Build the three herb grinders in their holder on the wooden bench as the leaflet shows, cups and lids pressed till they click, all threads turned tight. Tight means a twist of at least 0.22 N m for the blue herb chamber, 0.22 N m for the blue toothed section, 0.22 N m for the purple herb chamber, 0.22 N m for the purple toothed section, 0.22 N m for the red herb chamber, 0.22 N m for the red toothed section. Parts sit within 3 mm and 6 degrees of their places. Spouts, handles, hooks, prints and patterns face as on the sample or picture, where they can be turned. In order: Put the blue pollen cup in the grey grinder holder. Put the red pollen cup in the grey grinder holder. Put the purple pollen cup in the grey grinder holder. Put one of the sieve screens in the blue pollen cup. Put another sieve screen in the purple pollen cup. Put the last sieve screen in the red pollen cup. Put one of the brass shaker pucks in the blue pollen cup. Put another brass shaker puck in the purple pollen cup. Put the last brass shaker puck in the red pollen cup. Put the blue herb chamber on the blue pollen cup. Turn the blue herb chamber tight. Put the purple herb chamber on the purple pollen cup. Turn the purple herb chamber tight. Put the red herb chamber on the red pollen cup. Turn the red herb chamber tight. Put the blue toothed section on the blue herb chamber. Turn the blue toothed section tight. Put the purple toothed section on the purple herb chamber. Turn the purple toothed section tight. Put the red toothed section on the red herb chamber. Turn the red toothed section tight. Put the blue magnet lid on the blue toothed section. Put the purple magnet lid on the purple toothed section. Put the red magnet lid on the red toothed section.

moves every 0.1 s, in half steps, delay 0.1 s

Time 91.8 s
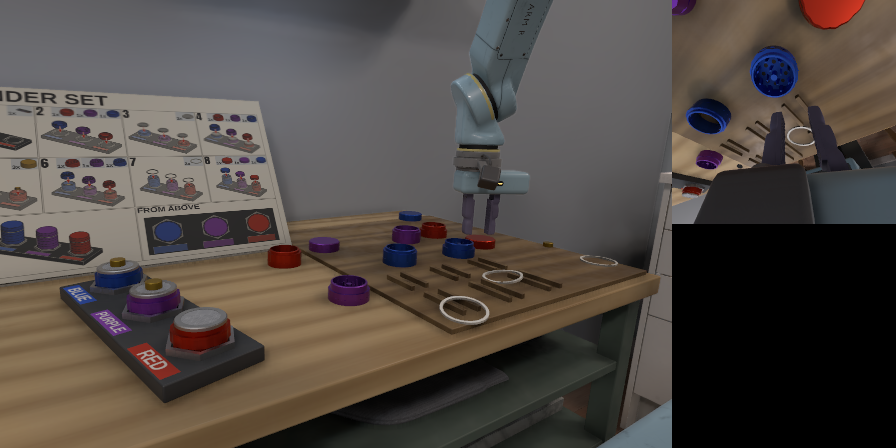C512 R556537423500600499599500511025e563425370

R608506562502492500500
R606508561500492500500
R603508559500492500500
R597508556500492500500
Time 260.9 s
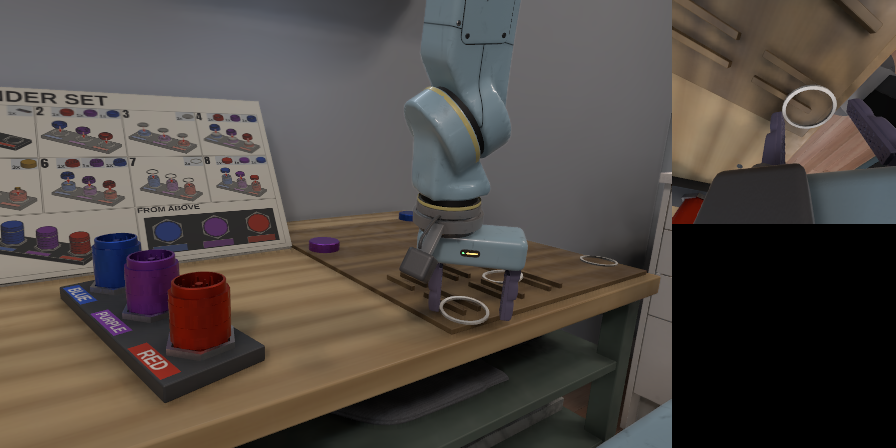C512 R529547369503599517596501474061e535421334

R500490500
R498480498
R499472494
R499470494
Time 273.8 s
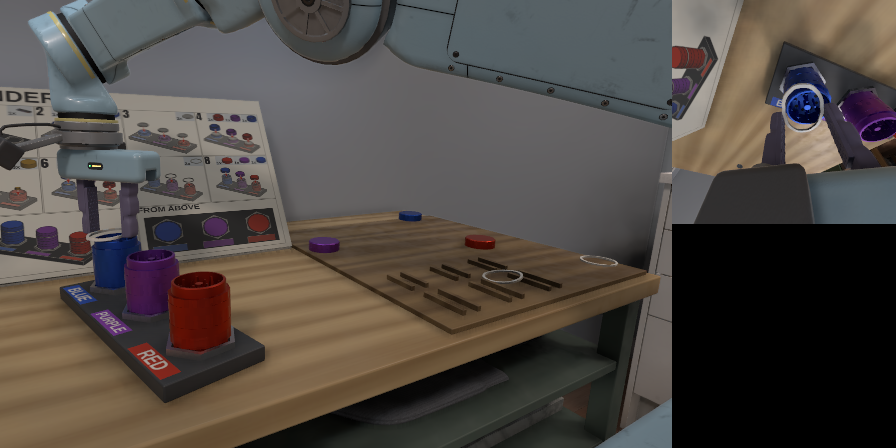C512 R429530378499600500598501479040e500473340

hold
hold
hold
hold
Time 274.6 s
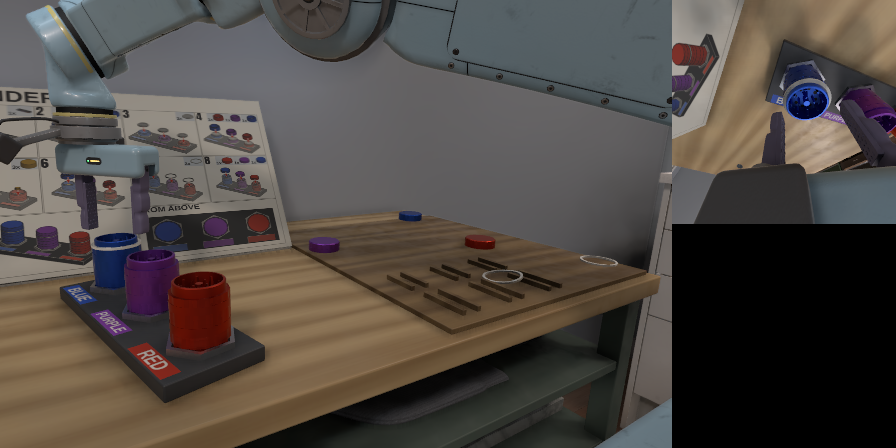C512 R429526378499600500598501479056e501472340

R557450513500512498500
R575464515500516498500
R586492517501518496500
R592514520501520496500e526438470
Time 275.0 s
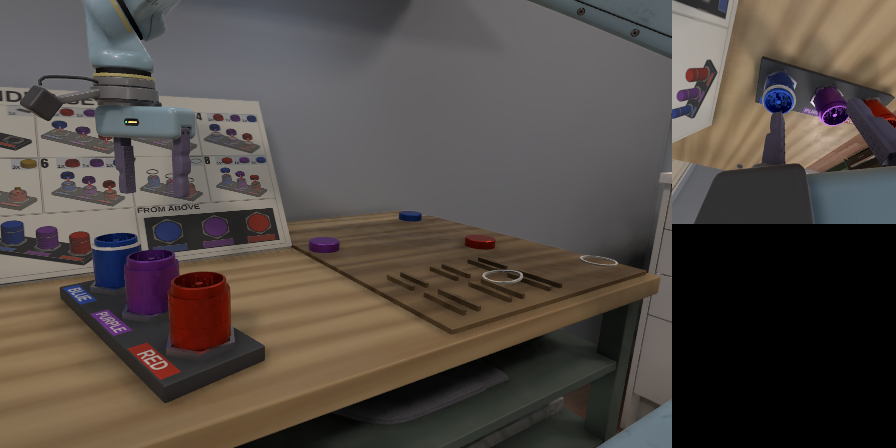C512 R442518381500600500595500470062e505456335

R606520523501522496500e527446477
R619524525499524496500e531446486
R625526526499526494500
R627526527501528494500
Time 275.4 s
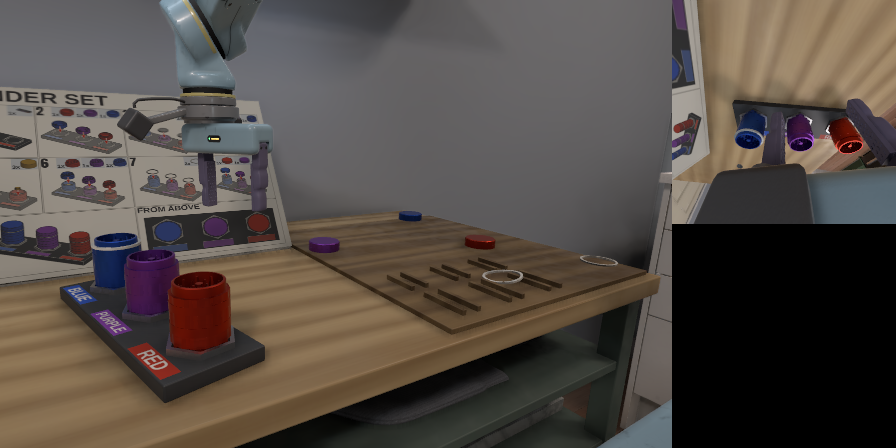C512 R465523387502600500589498455062e512443330

R628526525501526494500
R629526527501526494500
R629526527501526494500
R629524527501528496500
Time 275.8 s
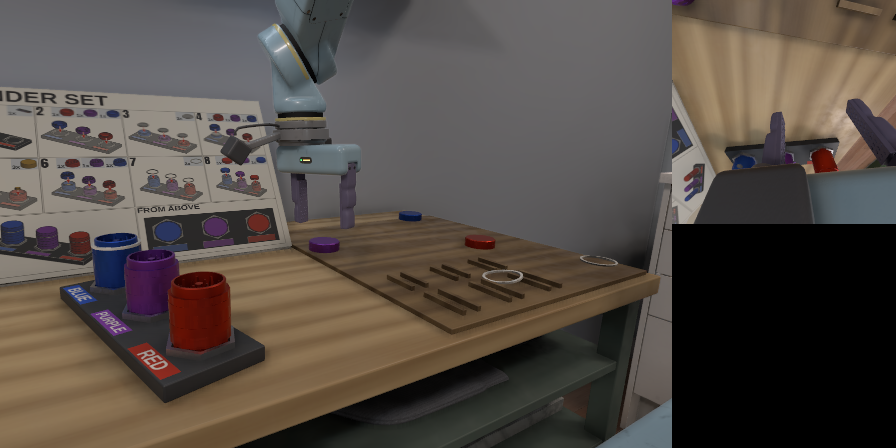C512 R493529393505600500578496438062e519435332

R628524525501528496500
R628526525501526494500
R628526525501526494500e519498536
R632524526501526494500e522500543
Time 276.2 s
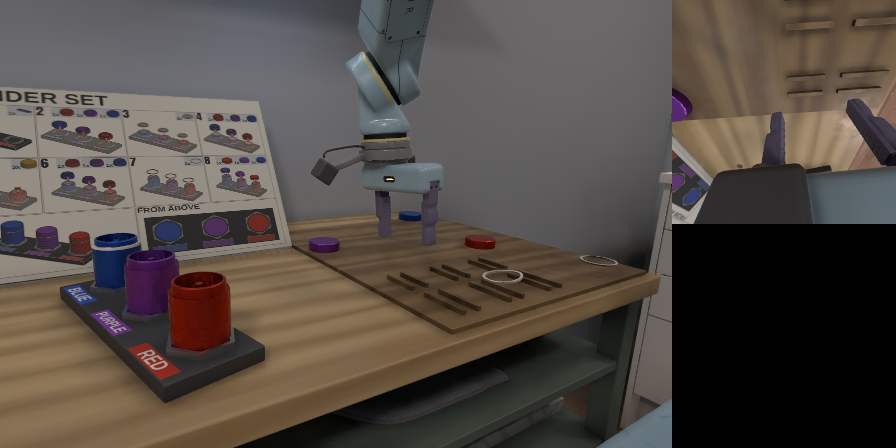C512 R521534399508600499564494423062e525431338

R628524525503526494500e525500550
R622524524503524496500e528502554
R597518517501520496500e524504545
R567512511501514496500e518504532
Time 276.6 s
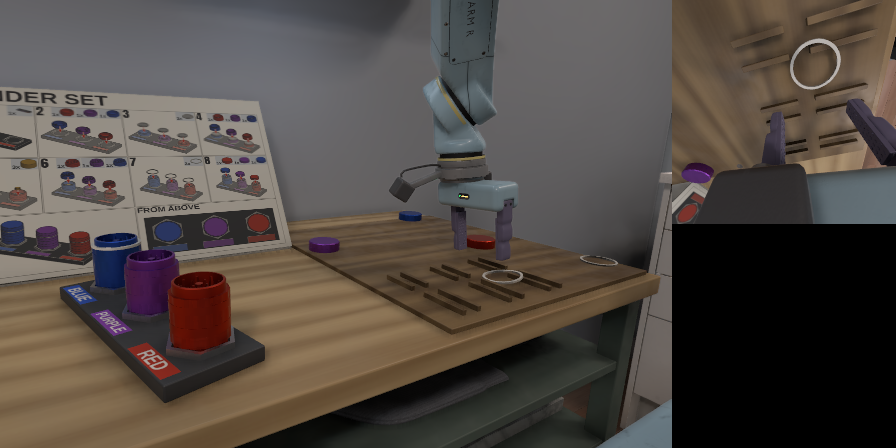C512 R548540405511599499548494413062e530431349

R533506506e509504518
R512504502500502500500
hold
hold
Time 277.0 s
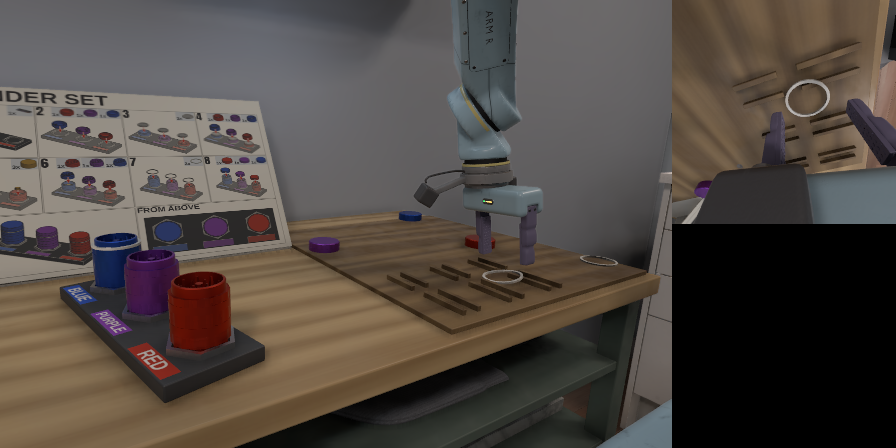C512 R554541406512599499544494410062e533432354

R496510499500494502500
R494522497501490504500
R496524497501492504500
R498520498499496504500
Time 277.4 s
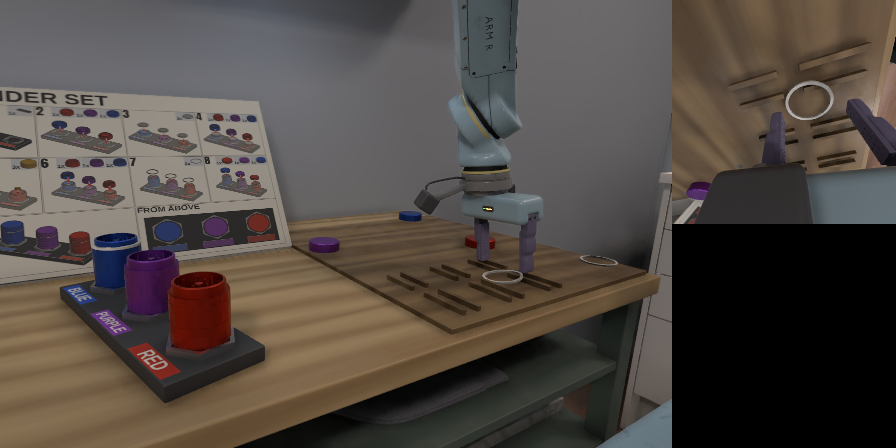C512 R554544405510600500548495412062e534432355

R500518498
R502518500
hold
hold
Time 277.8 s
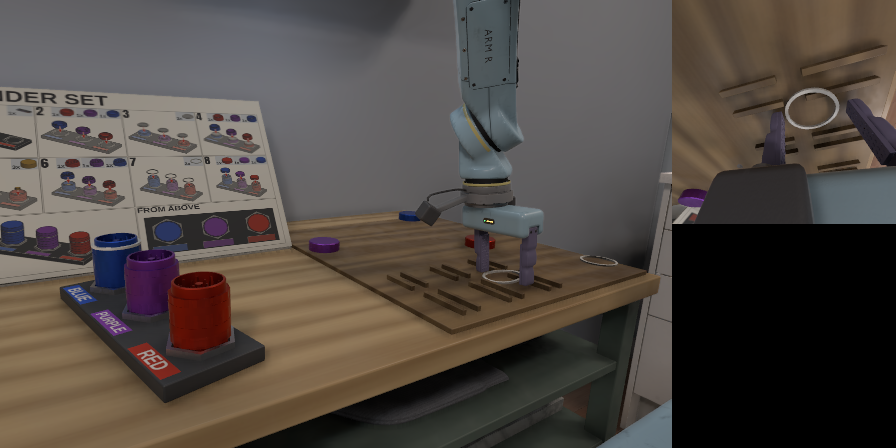C512 R554548405508600499549495413062e535434358

hold
hold
R501500496500500500479
hold
R501500496
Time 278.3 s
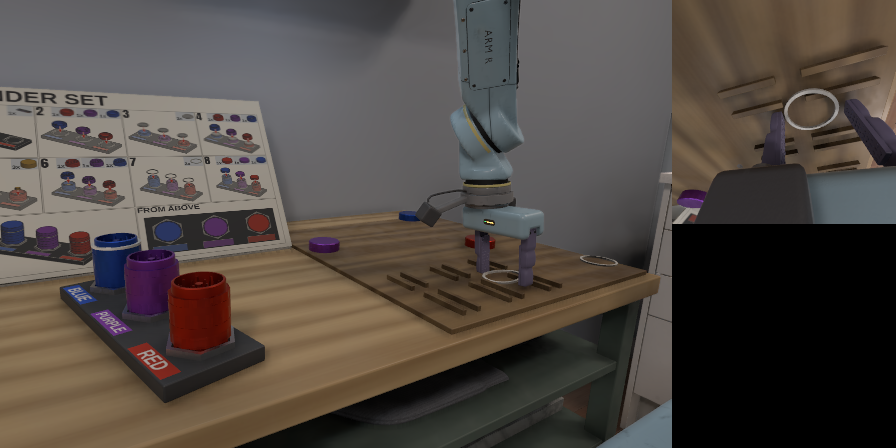C512 R554548405508600499549495413056e535434359

hold
hold
hold
hold
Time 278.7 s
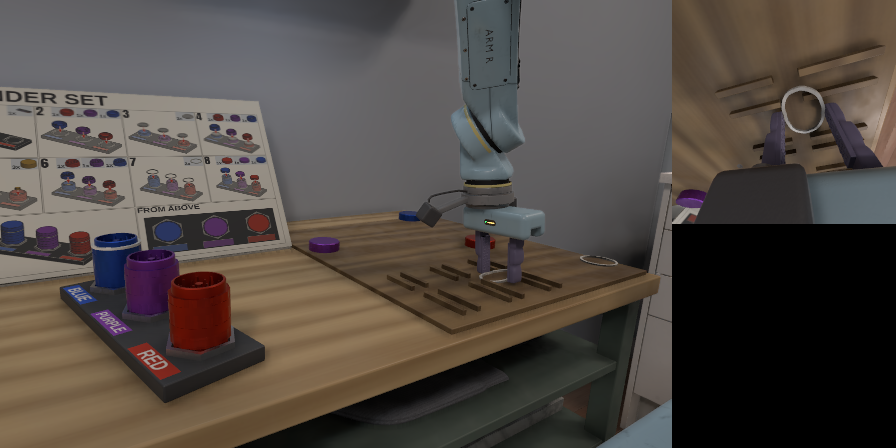C512 R554548405508600499549495413041e535433358

R500498500
R500490502
R498480502
R498472500
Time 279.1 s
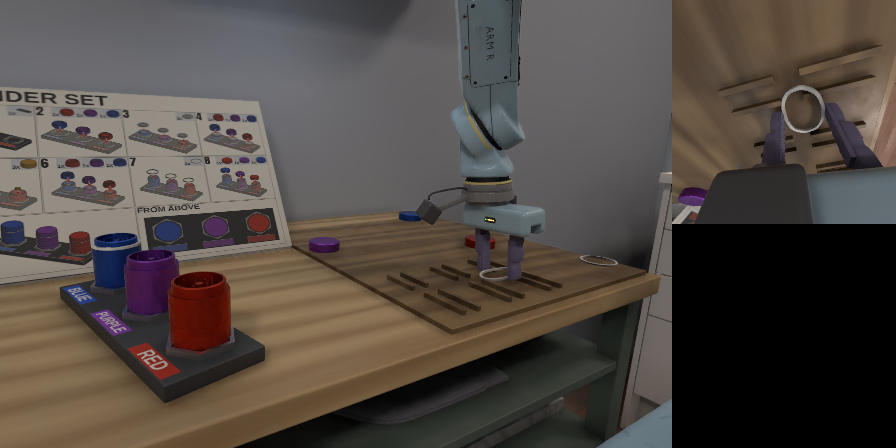C512 R554546405508600499549495413041e535433358

R498470500
R498480500
hold
R500500502
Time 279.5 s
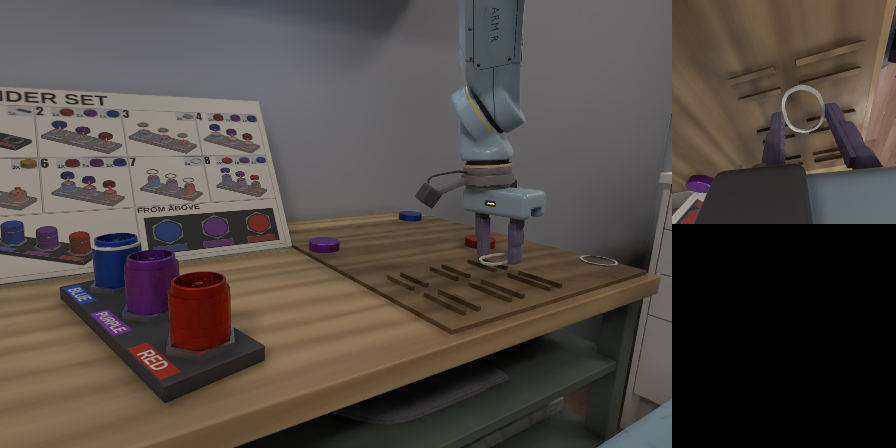C512 R553541405508600499549495413041e536430354

hold
R498500500
R481496492
R458492484
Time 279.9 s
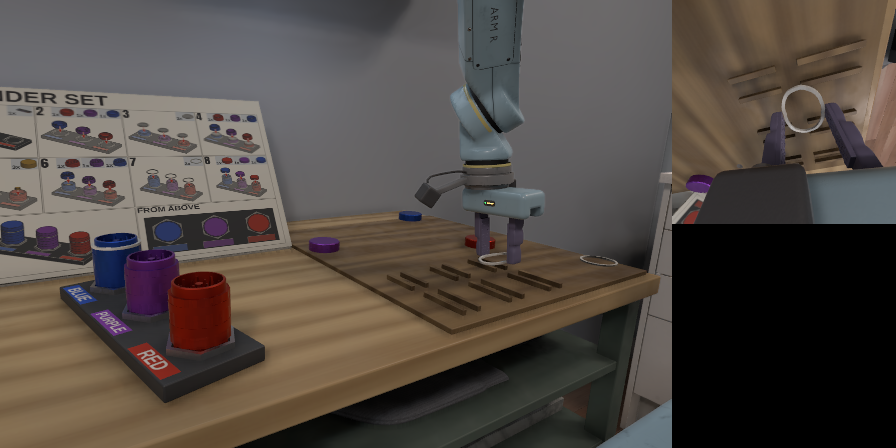C512 R553541405508600499549495413041e536430354

R428486474502500502500
R405480467
R391478463499500504500
R390478460499500504500
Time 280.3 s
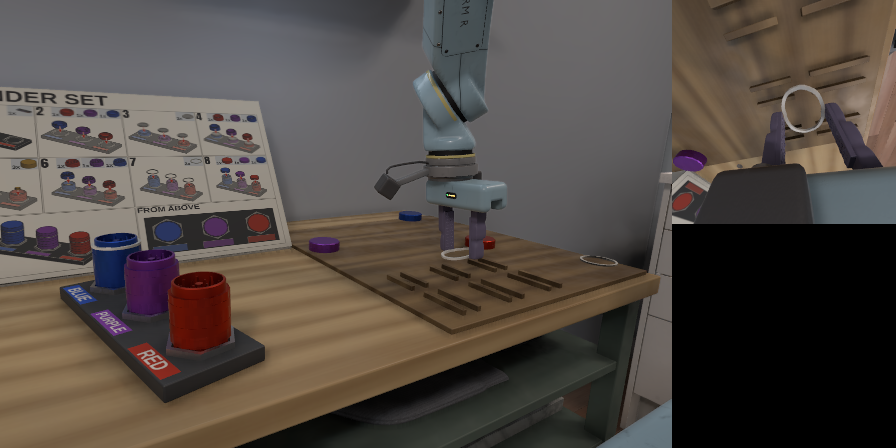C512 R536538398507600500549496413041e530429344

R386478459499498504500
R386478459499498504500
R387480462499500504500
R386478459501500504500e470516445
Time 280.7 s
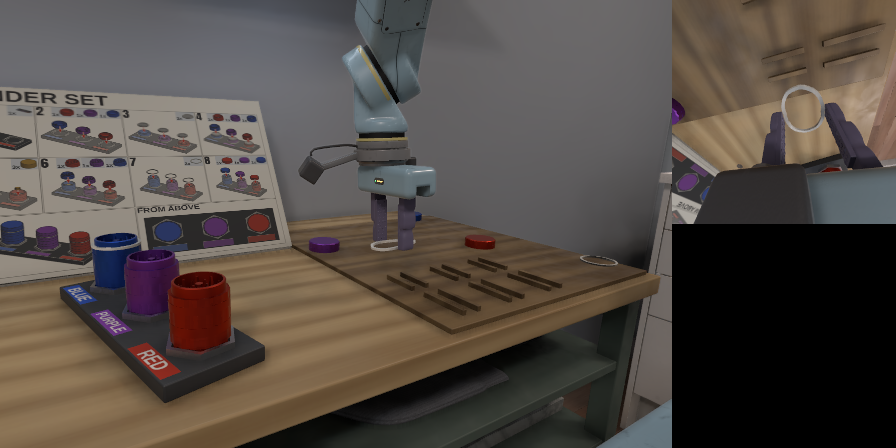C512 R512533389505600499550497413041e524430331

R386478459501500504500e471518450
R388478460499500504500e473520458
R387480462499500504500e474524464
R386478459499500506500e476526469
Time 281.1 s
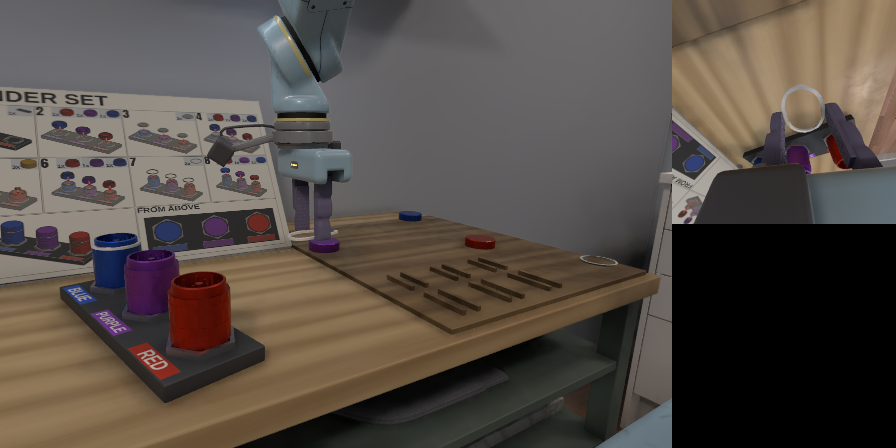C512 R487528380502600499549498413041e517434321

R388478460
R388478460499500504500
R388484460501500504500
R399492464499498504500
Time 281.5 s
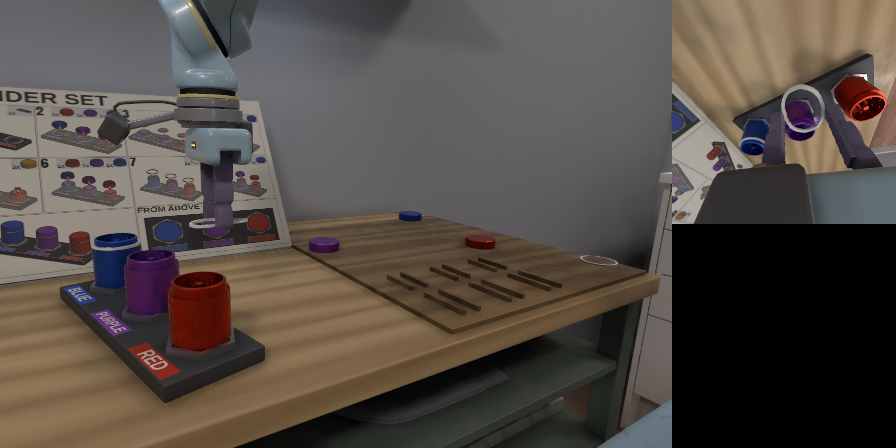C512 R463523371500600499549499413041e511440315

R428508474499498504500
R460522488
R485516495
hold
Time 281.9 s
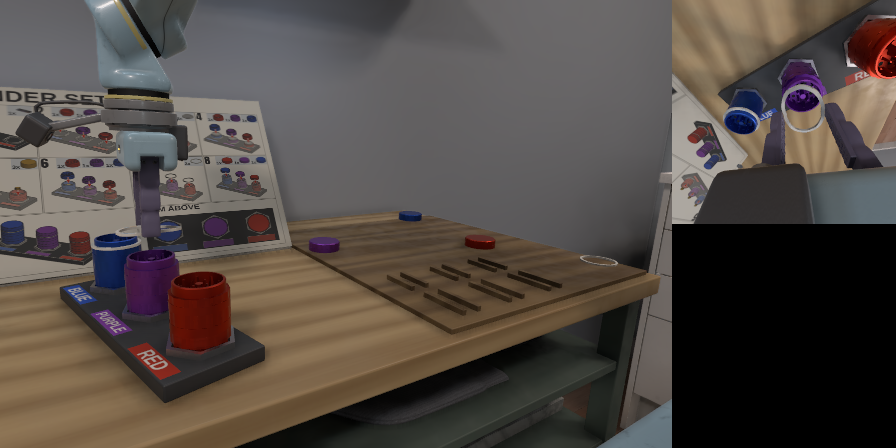C512 R449525365498600499550500413041e506448314

hold
R500500502
hold
R500502500
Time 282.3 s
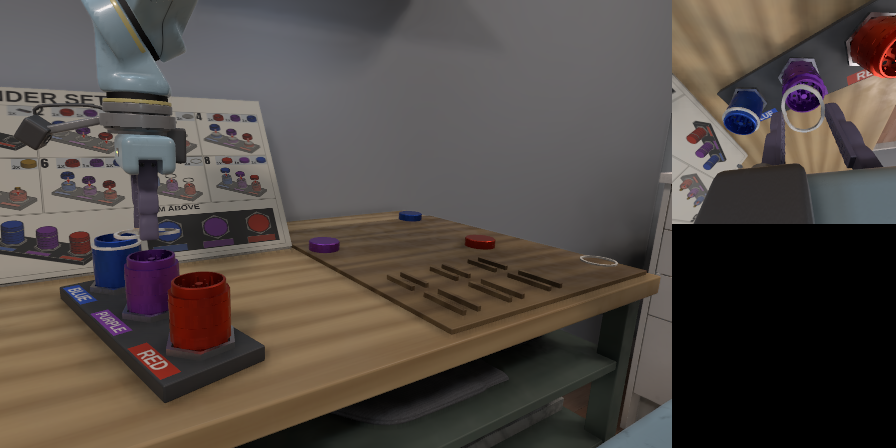C512 R449525366498600499550500413041e506449314

R502512500
R502522502502500498500
R502524502
R500518500500500498500
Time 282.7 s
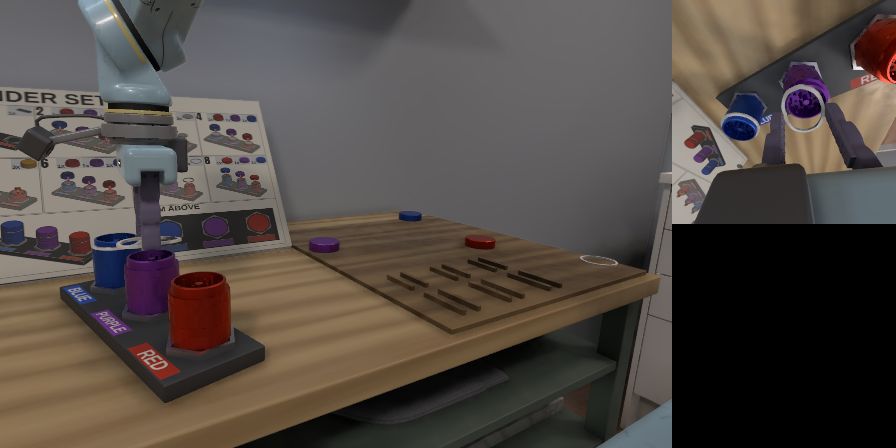C512 R449528366498600500550501413041e505450314

R500510500
R500504500500500500515
hold
hold
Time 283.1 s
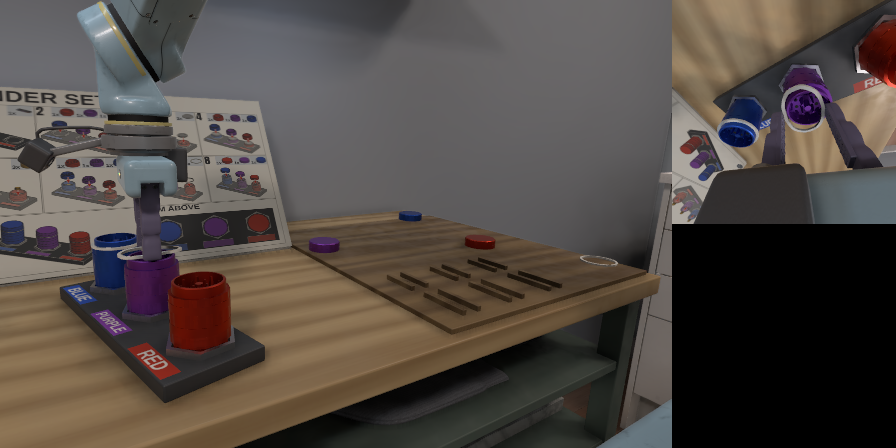C512 R449530366499600500550500413044e504451314

hold
hold
hold
hold
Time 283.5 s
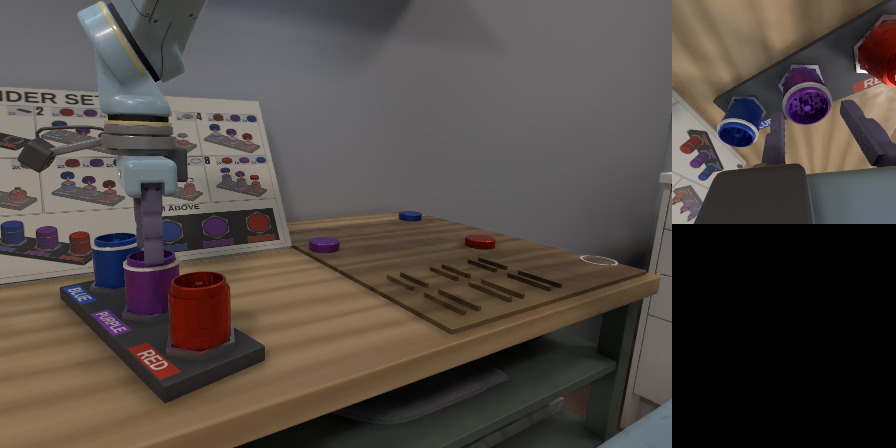C512 R449530366499600500550500413056e504451314

R504478503
R513460505500500500506
R547464519500498500500
R583484534500494500500
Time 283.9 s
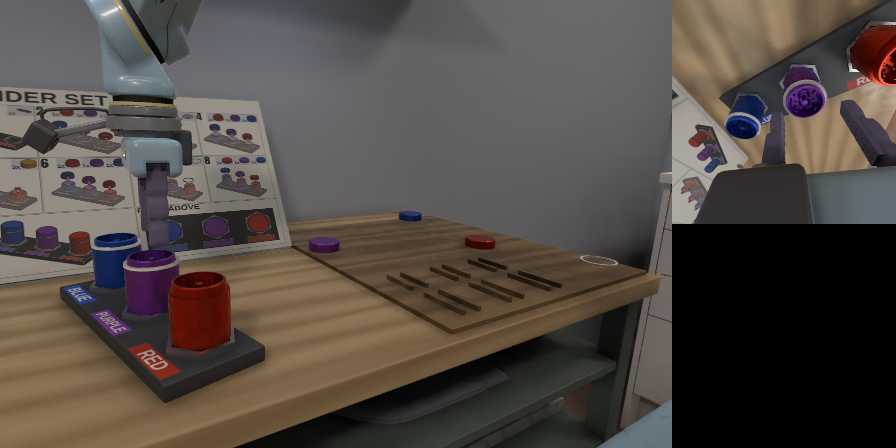C512 R452525367499600500550500413059e506449314

R606500543500492500500
R612508542500492498500e533456517
R612514544500492498500e530464522
R613514546500492498500
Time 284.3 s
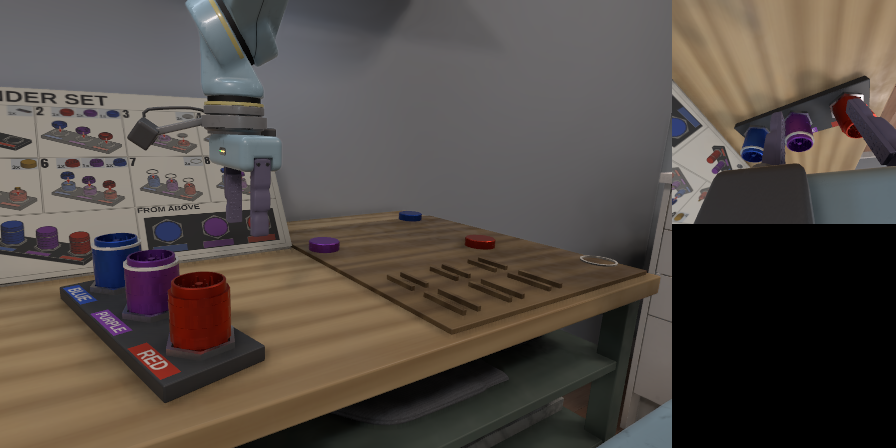C512 R474525376499600500555500417062e514438317

R615514547500492498500
R612512544500492500500
R614514544500492500500
R614512545500492498500
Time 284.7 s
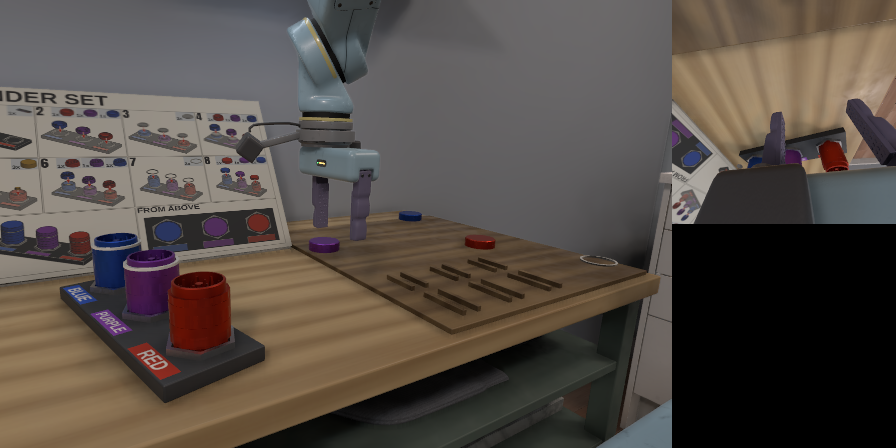C512 R499528387498600500560501420062e522430325

R614514545500492498500
R614514545500492500500
R613514546500492500500
R614514545500492498500e540494559
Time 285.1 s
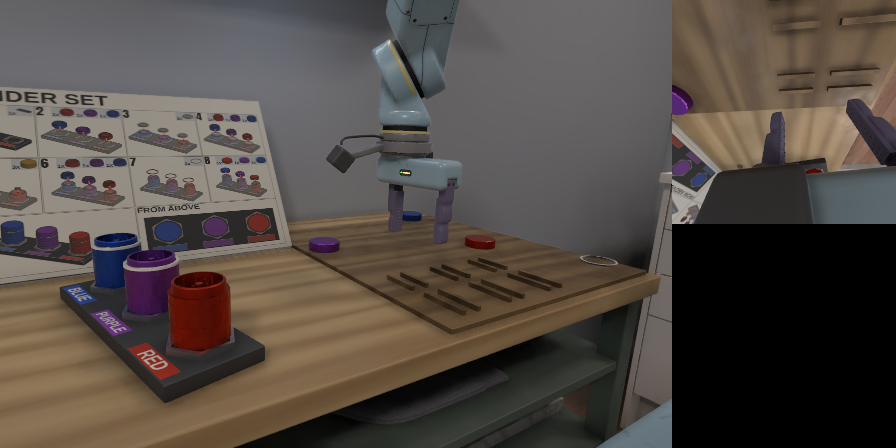C512 R523532397499600500565501424062e531425338

R614514545500492498500e541498561
R614512545500492498500e549498564
R616514545500492500500e554500568
R614514545500492500500
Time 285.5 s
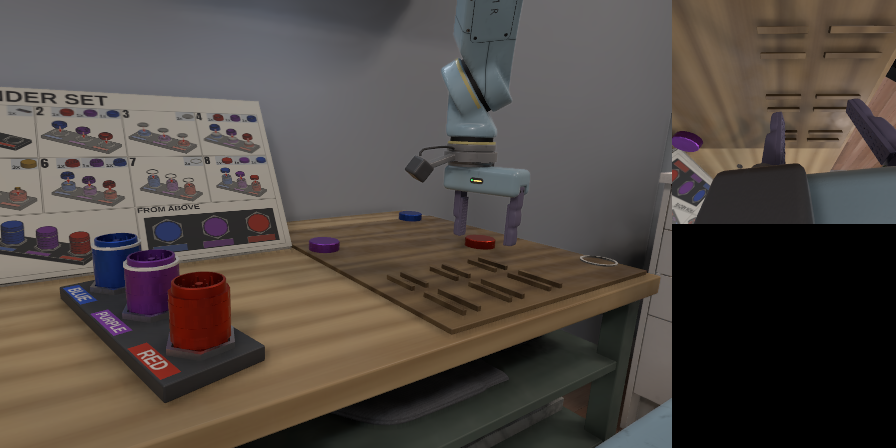C512 R548535407499600500570500429062e541424351

R612514544500492498500
R612514544500492498500
R614514545500492500500
R612514544500492500500
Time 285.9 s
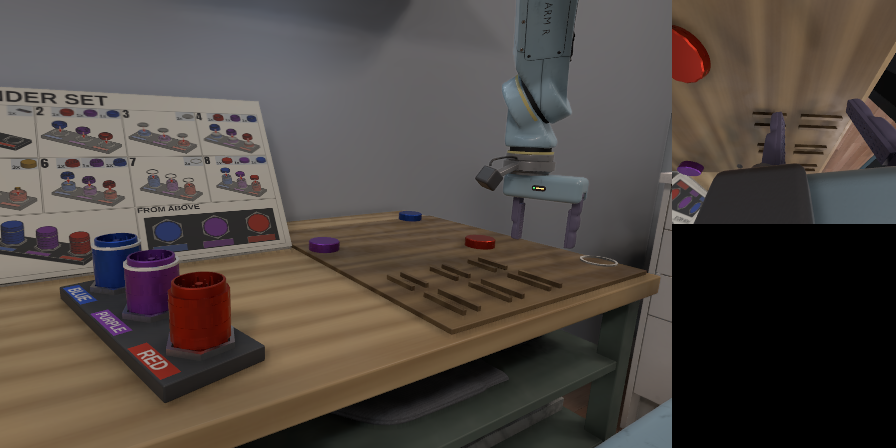C512 R572538417500600500574500433062e554425365

R612514544500492500500
R600514540500492500500
R578510529500494500500
R551506520
